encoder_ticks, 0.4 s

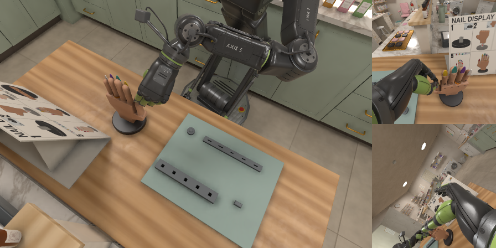R joints 22 35 19 108 -91 51 -121, 521 -300 341, 32 93 17, 94 -33 5, 96, tips 15 -12 123, 21 106 124, 4 106 125, -13 107 122, -28 104 102. L joints 71 33 -60 90 42 -75 89, 644 131 167, 25 -45 -86, -87 -49 1, 0, tips 15 -42 123, 17 -52 125, 7 -45 63, -10 -43 56, -22 -42 51. Torso joints 438. Base. Camera 807 458 643, -36 -33 -87, -69 72 1
2297,2443,2269,3274,1018,2627,671,96,15,-12,123,21,106,124,4,106,125,-13,107,122,-28,104,102,2858,2428,1370,3075,2521,1196,3059,0,15,-42,123,17,-52,125,7,-45,63,-10,-43,56,-22,-42,51,438,0,0,2048

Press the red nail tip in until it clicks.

2296,2444,2271,3277,1018,2627,672,96,15,-12,123,21,106,124,4,106,125,-13,107,122,-28,104,102,2871,2430,1357,3078,2532,1190,3066,0,19,-69,109,22,-25,110,7,-45,63,-10,-43,56,-21,-41,51,438,0,0,2048
